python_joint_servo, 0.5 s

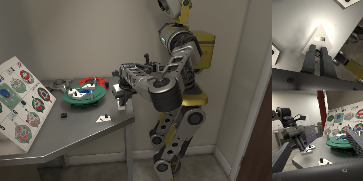R joints -46 -3 13 134 -66 64 -101, 256 -111 138, 60 76 25, 78 -63 5, 110. L joints 63 64 -82 136 -113 66 8, 325 149 52, 16 -32 -93, -90 -44 0, 10. Torso joints 441. Base. Camera 281 953 514, -3 -90 -44, -100 3 -1
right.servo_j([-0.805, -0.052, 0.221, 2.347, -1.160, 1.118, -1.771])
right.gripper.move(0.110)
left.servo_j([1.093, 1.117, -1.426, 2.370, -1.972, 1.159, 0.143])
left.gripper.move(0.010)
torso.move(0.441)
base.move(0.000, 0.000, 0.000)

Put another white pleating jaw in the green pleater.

right.servo_j([-0.805, -0.051, 0.221, 2.349, -1.160, 1.117, -1.769])
left.servo_j([1.245, 0.797, -1.338, 2.191, -1.938, 1.374, 0.502])
left.gripper.move(0.000)
